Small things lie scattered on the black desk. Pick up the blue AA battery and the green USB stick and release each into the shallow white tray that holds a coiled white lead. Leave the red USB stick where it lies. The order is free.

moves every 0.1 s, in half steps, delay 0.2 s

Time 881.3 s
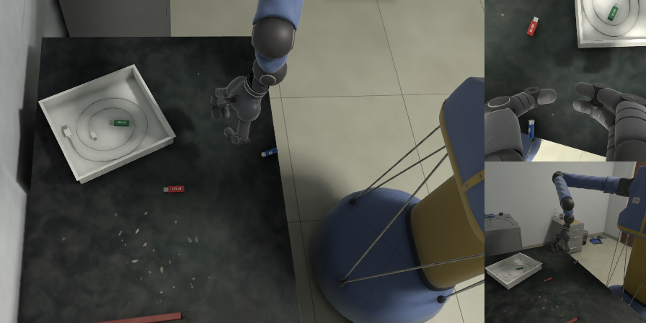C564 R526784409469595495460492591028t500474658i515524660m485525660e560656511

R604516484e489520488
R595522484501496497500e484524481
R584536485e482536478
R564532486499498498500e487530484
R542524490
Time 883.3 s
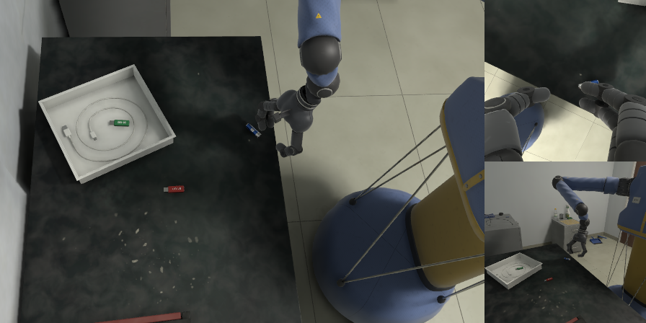C564 R553794412472595491446492584056t500459666i515538668m485538668e564665517

R472498539499482503500t500497502m500502502e561500563
R482498522501490502500t500500499e535500534
R493496508500496500500t500502499e522502521
Rt500501500e513504513
hold
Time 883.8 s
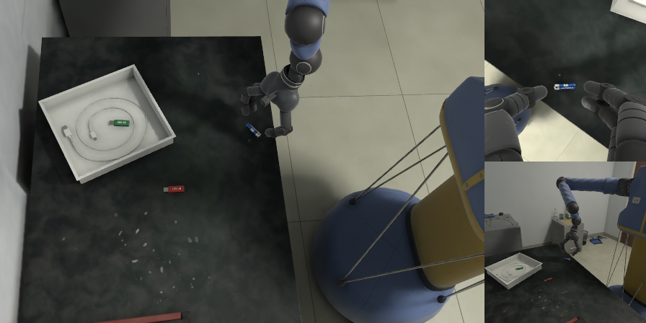C564 R546794421472595487435492575062t500458669i515542671m485542671e577666531

hold
R502502499500492500500t500502497i500498497m500498497
R499506498500482500500t500502499i500498500m500498500
R497508499500476500500t500505499i500496500m500496500
R497512499500472500500t500500501i500499500m500499500
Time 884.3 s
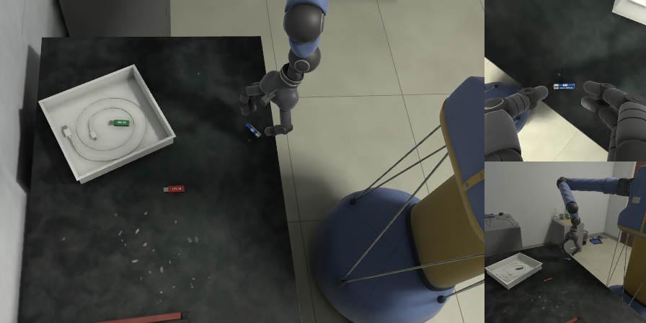C564 R545795421473595485430492571059t500459668i515540669m485540669e579667533

R496520496499474503500t500503499i500497498m500497498
R493528495499480503500t500507499i500494498m500495498
R492532493500488500500t500508498i500494498m500494498e496516497
R494532492t500496499i500503499m500503499e489512492
R494524492e487504491
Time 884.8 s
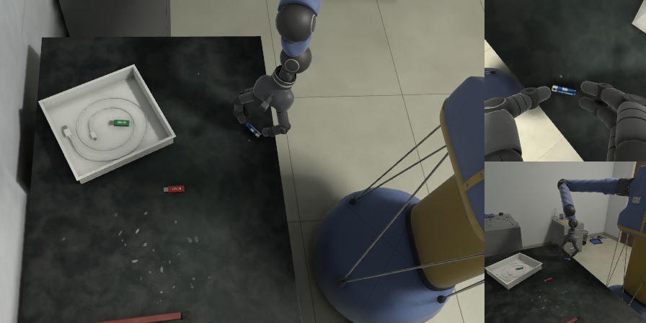C564 R544801421476595480417491556047t500465667i515535668m485535668e581670535

R496516493e485490488
Re493492495
R500500500t500498500
hold
hold
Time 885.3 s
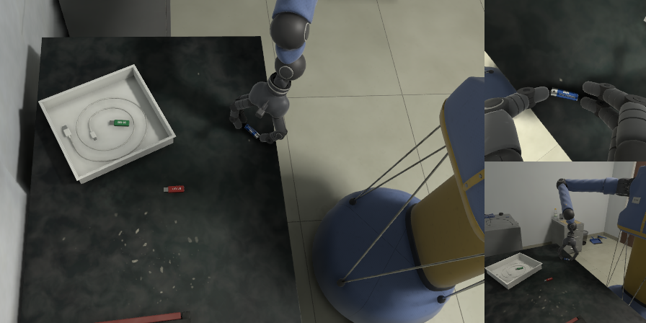C564 R542806419477595480417491555056t500461666i515539667m485539668e577670531

R501504497t500501498i500498496m500498496e496498497
R501508497t500502499i500499500m500499500e492494493
R498510496t500505499i500497500m500497500e489496492
R497510499t500508498i500494499m500494499e493500495
R497510499t500509498i500493498m500493499e496504497
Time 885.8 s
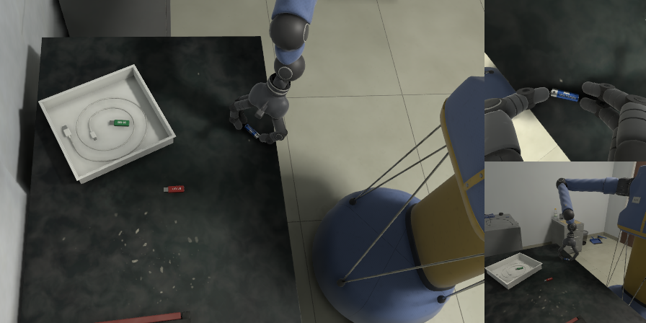C564 R542807419477595479417492555053t500463663i515538666m485537666e575668529

Re498506501
R504502498t500503499i500497499m500495500
R505494497i500498499e511512512
R505480497t500503498i500499498m500494498e521518523
R504464498t500506496i500494493m500489492e522506522
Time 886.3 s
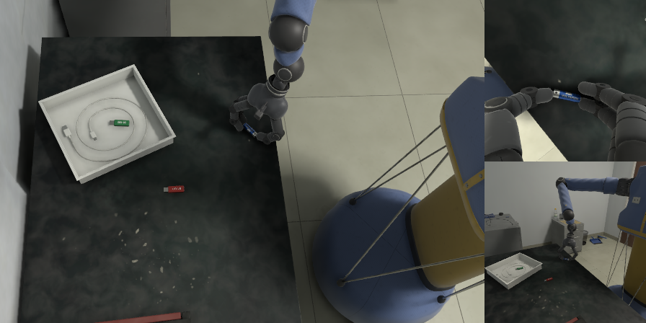C564 R541808419476595480417491555042t500468661i515531664m485535665e574667528

R502446499t500508494i500495494
R501434497t500507496i500497497m500491495
R501440497
R501456497t500507497i500499500m500490497
R502476499t500508497m500489497
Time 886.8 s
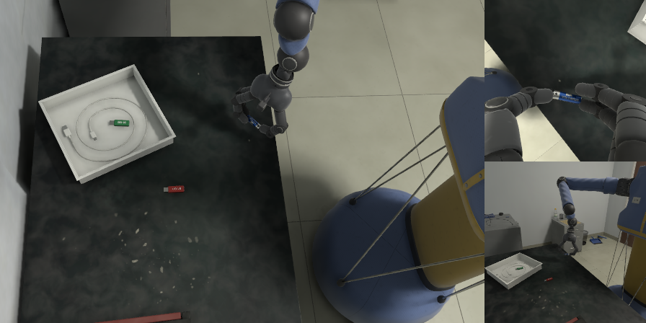C564 R542794419476595479417491555039t500469659i515525658m485535661e579664533

R502490499
Rt500507498m500490497
Rt500504499i500502501m500492498
Rt500503499i500503501m500493498
R495494498
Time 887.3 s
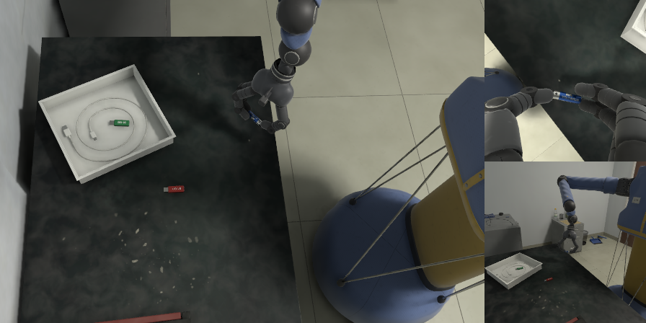C564 R542791419477595480417491555038t500469659i515525658m485535661e580662533

R485490496500502500500
R466484495500504500500t500505498m500492498e496490496
R443478493500506500500i500499500e486482485
R422476492501508502500t500506497m500491497e482482482
R408480490501510502500t500507497i500498499m500490497e478488478
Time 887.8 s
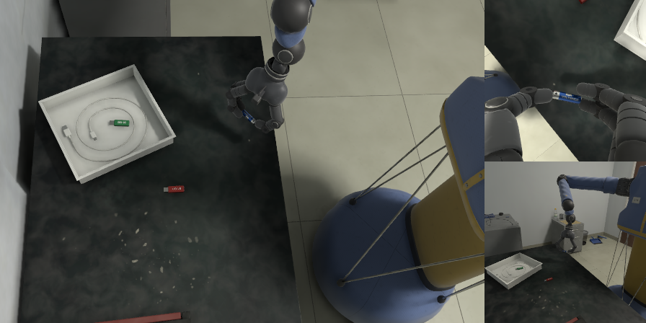C564 R534788418476595480419492557040t500469659i515527659m485535661e577660531

R402486491501510502500t500508497i500498499m500489497e473490473
R400492492501510502500i500498499e468496467
R402494491499510503500e470500468
R402498491499508503500e469504464
R400496492499510503500e468504463
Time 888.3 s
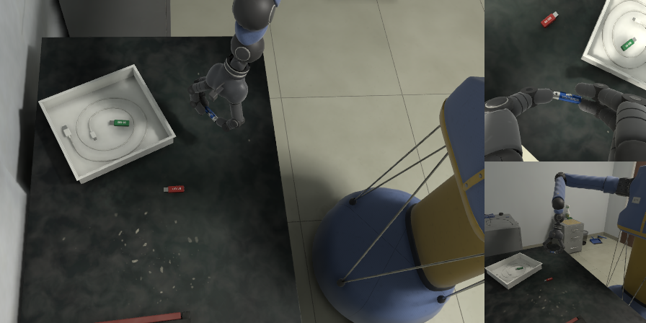C564 R509786417474595482424491564038t500469659i515525658m485535661e570657523

R401494489499510503500
R402498489501510502500
R399496490499510503500
R399496490499510503500
R402496491499510503500
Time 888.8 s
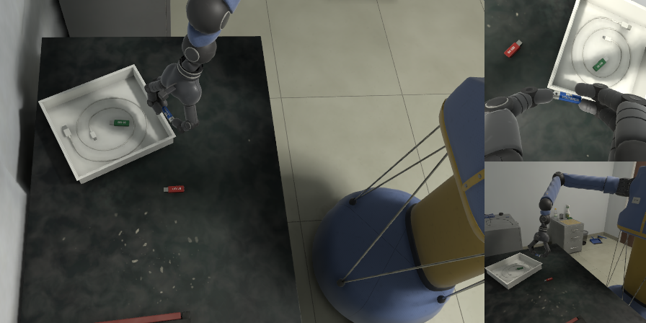C564 R477786414472595484430492571038t500469659i515524658m485535661e559658509

R402496491500508504500e465506444
R402496491500508504500e462510438
R399494490500510504500
R400496492500510504500
R404506492499510503500
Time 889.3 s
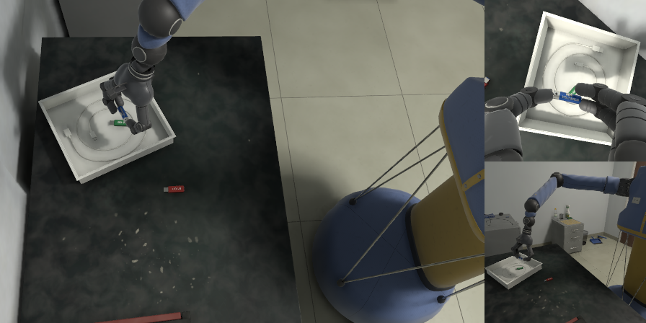C564 R452785412470594485436492576038t500469659i515524658m485535661e551659496

R408516490499510503500
R427540492500510504500
R457564495500510504500
R481570498500508504500
R496558500502506504500
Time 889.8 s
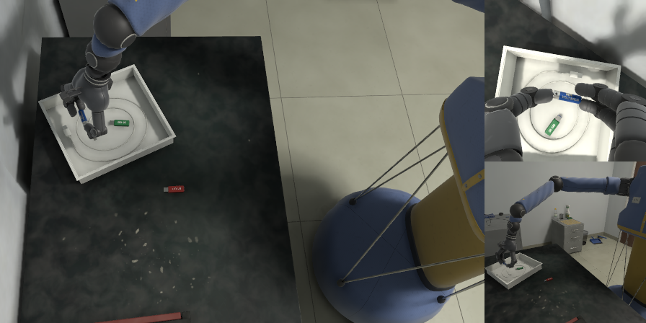C564 R426795410468594487444493583038t500469659i515524658m485535661e540670475

R502540499t500504498m500494498
R504526500t500499500m500499500
R503512501t500498500i500502500m500501503
R502498499t500497500i500503500m500502505
R503488496t500496500i500505500m500501505
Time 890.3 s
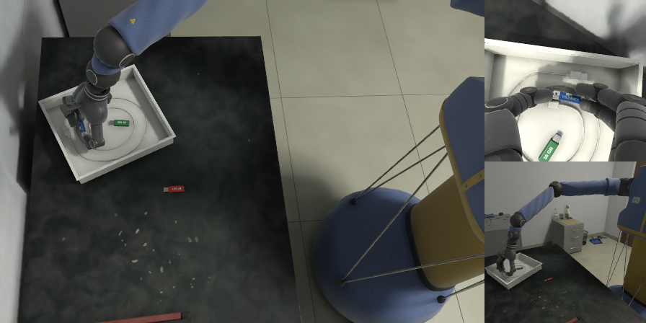C564 R425806411467594488447491584040t500468659i515524658m485536662e540677472

R504484498t500495504i500509505m500504507
R502482499t500496503i500509506m500502502
R502480499i500507505m500499497
R502482499m500497495
Ri500502501
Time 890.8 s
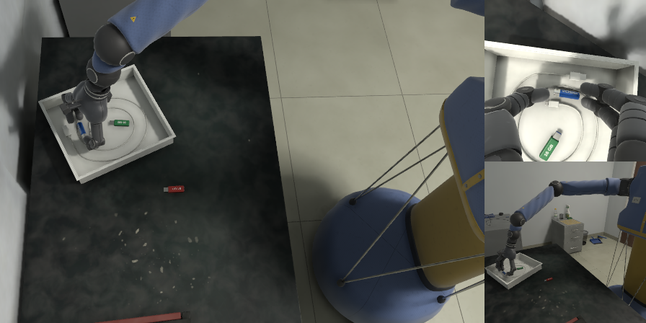C564 R425803410466593488447491584052t500462662i515535663m485540669e540675473

hold
Rt500499501
hold
R502488499
R501476502
R503454501t500496508i500509513m500509512
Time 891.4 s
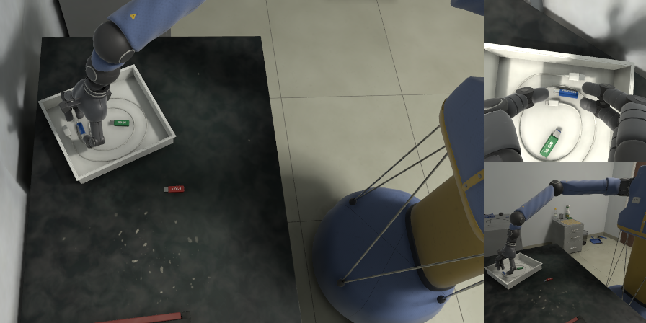C564 R425802411466593488447491584054t500461663i515537664m485537665e540674473

R504432500t500485513i500517514m500517513
R515414499t500485511i500515509m500515509
R536410500500502500500i500508503m500508503
R555414503
R576430504i500501500
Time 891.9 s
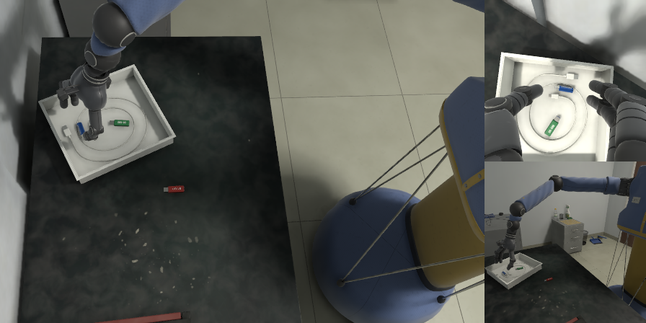C564 R428785411466593488447491584085t500446676i515553678m485553678e541666478

R587446503t500499500
R585458504
R569468503t500499500
R547480501
R526488498
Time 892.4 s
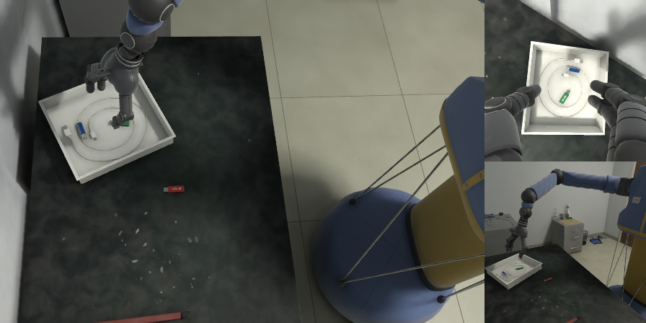C564 R448769413465593489448490585089t500444677i515555678m485555678e550654495

hold
hold
hold
hold
R504496498
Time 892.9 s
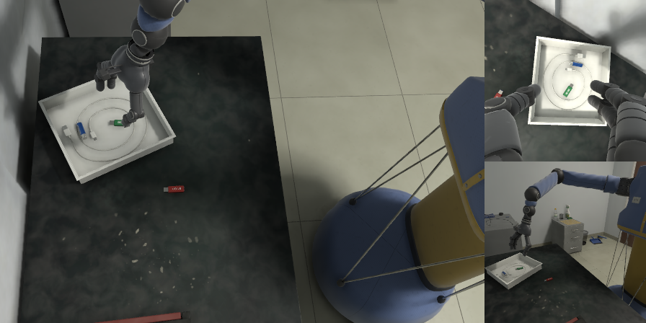C564 R453768413466593489447491585089t500444677i515555678m485555678e552652498

hold
hold
hold
hold
hold
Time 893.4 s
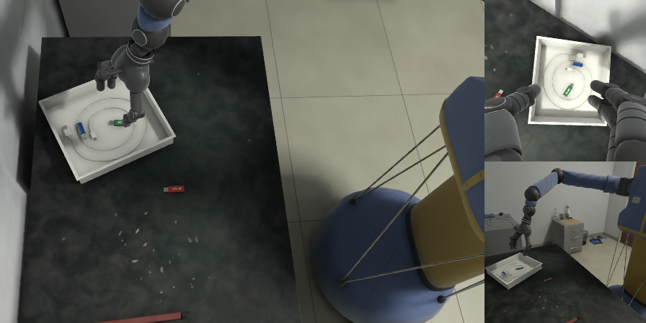C564 R453768413466593489447491585089t500444677i515555678m485555678e552652498

hold
hold
hold
hold
hold
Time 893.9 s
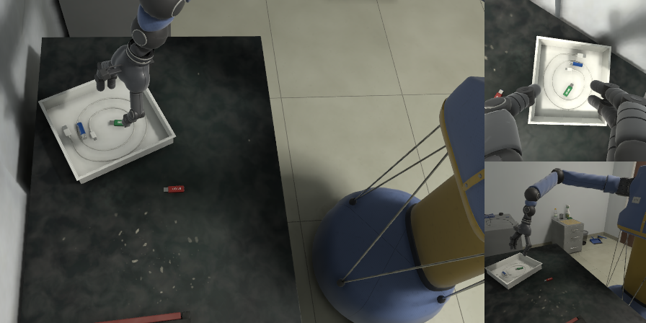C564 R453768413466593489447491585089t500444677i515555678m485555678e552652498

done
